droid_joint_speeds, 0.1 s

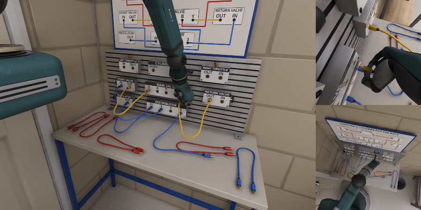R joints 15 62 87 10 90, 675 -134 156, 44 50 -75, -1 -83 -56, 0, tips 17 35 106, 19 56 106, 7 45 63. Torso joints 787. Camera -61 -391 466, 82 42 -39, 47 -88 2

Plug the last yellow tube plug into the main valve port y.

[0.01, 0.03, -0.12, 0.09, -0.01, 1.00, 0.000, 0.000, 0.000, 0.000, 0.000, 0.000, 0.000, 0.000, 0.000, 0.000]
